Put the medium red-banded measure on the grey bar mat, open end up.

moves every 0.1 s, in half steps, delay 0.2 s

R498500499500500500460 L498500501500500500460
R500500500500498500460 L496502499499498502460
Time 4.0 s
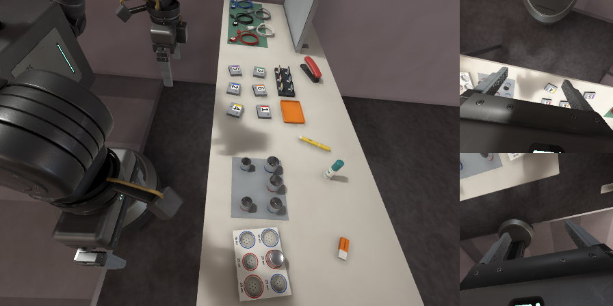C556 R469590273500600500499500400110e404514309 L469593377500600500501500600110e413521424

R502502501498496499460 L492504498499496504460
R506502502498492501462 L487508496497494510500
R510504501495488503500 L478512496496490515500
R518506503495484503500 L473518494493486523500
R522508502493480502500 L467522491494480527500
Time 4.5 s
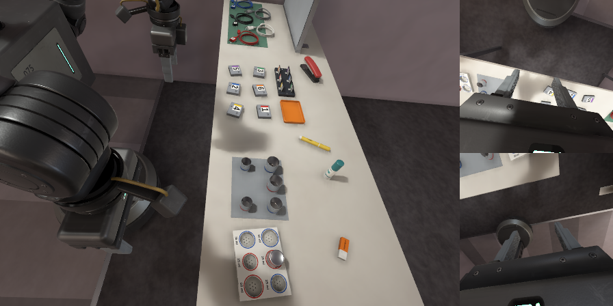C556 R470590273499600499502499400064e405514309 L467594376496600499498501600066e414522424

R529512502493476504500 L464524488493478533500
R531512501490472506500 L463522485492476535500
R535516502488470505500 L463520483492476537500
R537516502488468505500 L466518480492476535500
R537518502488468505500 L471514479490476535500
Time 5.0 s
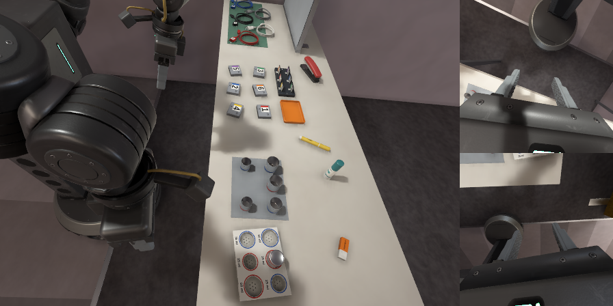C556 R477593274496600491524492403062e414519314 L459599373470595490479504598066e426529431

R537518502488468505500 L473510478490476535500
R539520503488468505500 L476508476492476537500
R538520505488468505500 L480508476492476537500
R539522503488468505500 L483506472492476537500
R539524503490468506500 L487502473490476535500
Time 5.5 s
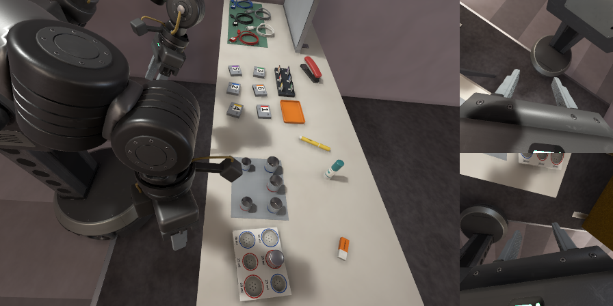C556 R487597274496598481549485414062e423526319 L453602367447581475459501591066e439541438

R539526503490466506500 L491500473490476535500
R539524503488466505500 L496500472490476535500
R539524503488468505500 L500498471490476537500
R538526505488468505500 L504496472492476537500
R539528503488468505500 L510496472492474537500
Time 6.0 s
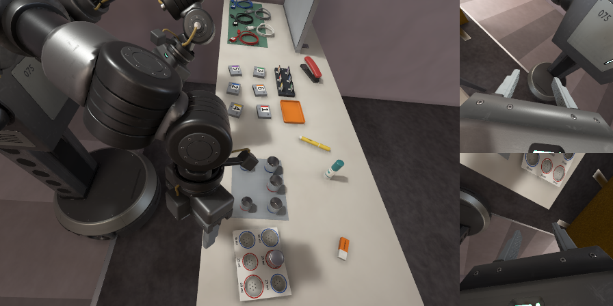C556 R496603275497596472569481430062e430532323 L452602361434564460444495583066e449555444

R541528503488468505500 L515496471492474535500
R541526503488468505500 L518494472490476535500
R540526505488468505500 L522494473490476535500
R539528503490468506500 L528494475490476537500
R539530503490468506500 L532494476490474537500
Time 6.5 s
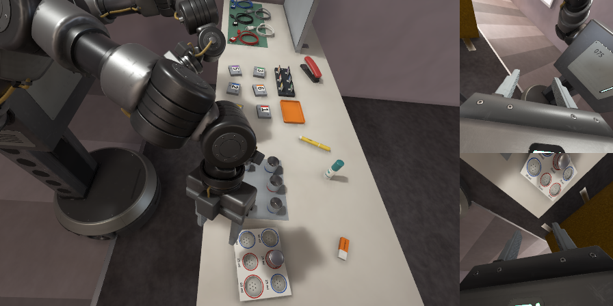C556 R505609276501593463585480452062e437540328 L455601354429540442432481571066e457575448

R539530503488468505500 L538494475490474537500
R539530503488468505500 L542494477492476535500e507580490
R539528503488468505500 L545494480492476535500e504576487
R539528501488468505500 L547496480492476535500
R539528503488468505500 L554498480490476535500
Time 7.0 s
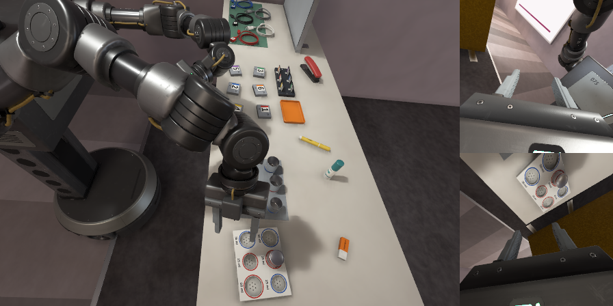C556 R515616277507589456596481478062e443550331 L464600349434515426427465559066e460595449

R537530502488466505500 L559500483490476537500
R537530502490466506500 L562502486490474537500
R535530500491468504500 L565504489492474535500
R535528500489468503500 L567504490492474535500
R535528502488468505500 L571506493492476535500
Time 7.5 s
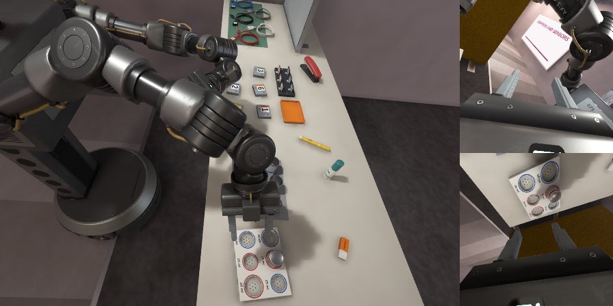C556 R525624277517586451599486509062e449560333 L480600345451490413430446546066e459614446

R535528502488468505500 L574510494490476537500
R535530500488468505500 L578512497490476535500
R534528497488468505500 L579516500490474535500
R532528499490468506500 L579516502492474535500
R528524497490470506500 L579520506492476535500
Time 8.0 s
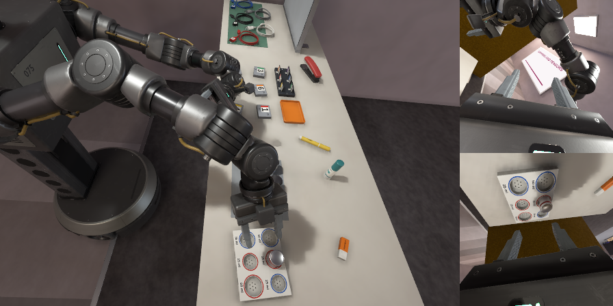C556 R533630277525582449594491533062e451567334 L496602343471474408439431539066e457622443

R525522499491472504500 L579522508492476535500
R521518498491476502500 L571522508491478531500
R519514499493480502500 L560522509492480527500
R513510499495486503500 L545514509495486519500
R507506498498490501500 L532512505498490514500
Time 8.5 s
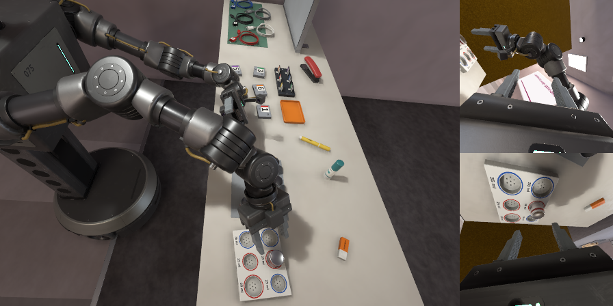C556 R540636276534579449584498555062e454575333 L515607345500463407454418533066e454630438

R502504499498494499500 L518506503
hold
L499500502500498500500
hold
hold
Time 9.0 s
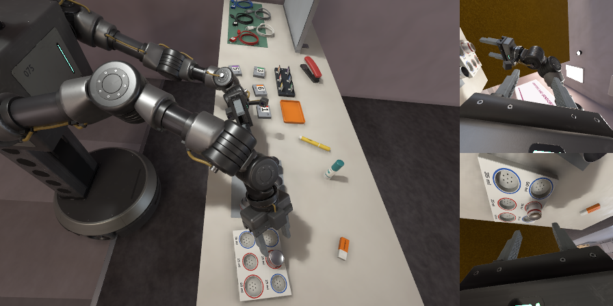C556 R542637276536579450581500559062e454577333 L520609346506462408458415532066e454631437

hold
hold
R496500501 L496496499
R496498501 L494496500
hold
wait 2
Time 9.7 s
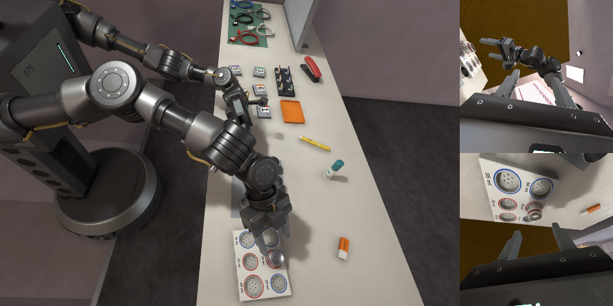C556 R542637276536579450581500559062e454577333 L520609346507462408458415532066e454632437

R498502499
R499508498
R502516494
R506528487
R509540482
R512552479
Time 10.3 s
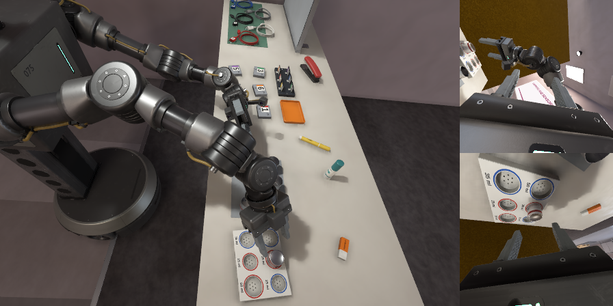C556 R542638276536579450581500559062e455577333 L520609346507462408458415532066e454632438

R512556479
R511548482500500500500
R508538486
R507526490500500500500
R505520491
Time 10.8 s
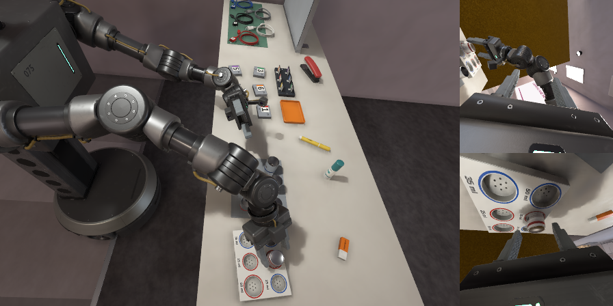C556 R545650271536579450581500558062e457586326 L520609346507462408458415532066e454632438

R501512496
hold
hold
R498498499500500500460
R498498499500500500460
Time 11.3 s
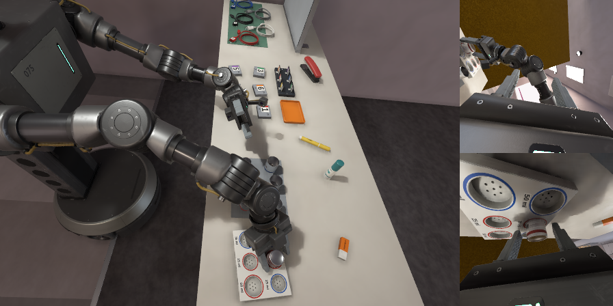C556 R546654270536579450581500558062e458589322 L520609346507462408458415532066e454632438

R498500499500500500460
hold
R498498501500500500460
R498498499500500500462
hold
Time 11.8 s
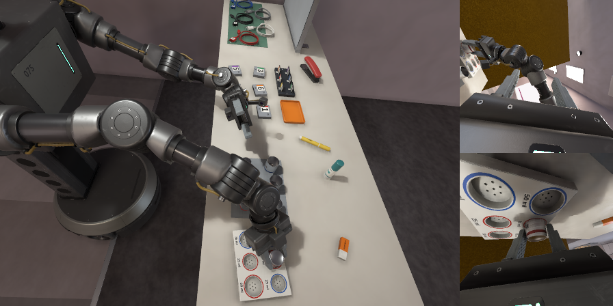C556 R546654270536579450581500558038e458589322 L520609346507462408458415532066e454632438

hold
hold
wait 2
R498490501
R498478501
R497466503502500499500
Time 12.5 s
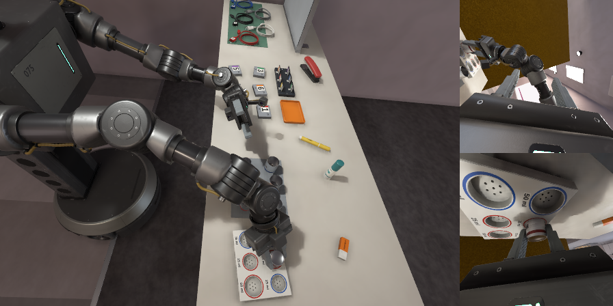C556 R546654269536579450581500558037e458589322 L520609346507462408458415532066e454632438

R495460505507502498500
R492458512516506496500
R490456520525510493500
R485456531534512491500
R480456540536512490500
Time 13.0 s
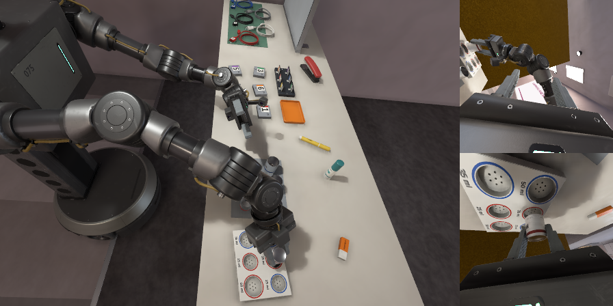C556 R546646271536581454582495556037e457584321 L520609346507462408458415532066e454632438

R477458545539512488500
R478462550541512489500
R477464552541514489500e485456500
R477464552540514491500
R475466553538514490500
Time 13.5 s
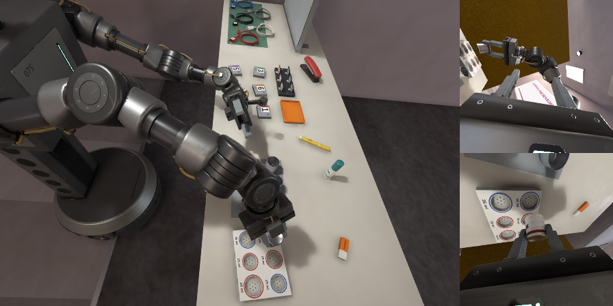C556 R541636282541589479586470541037e453567321 L520609346507462408458415532066e454632438

R474466555540514491500e481458507
R473466557539512488500
R474466555541512489500e482466513
R473466557541512489500e481468515 L498500499
R473466557540514491500
